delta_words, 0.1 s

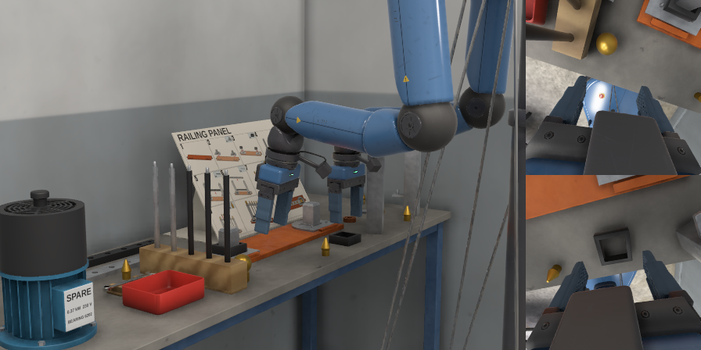R 198 412 1841, 0 100 0, 63 0 78, 80. L 15 359 1535, -16 98 9, 46 0 89, 73. Base. Camera 483, 0 17 99, 100 1 0

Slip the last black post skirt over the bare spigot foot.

R left 1 down 17 away 2 tipaway 0 L right 0 B500500500
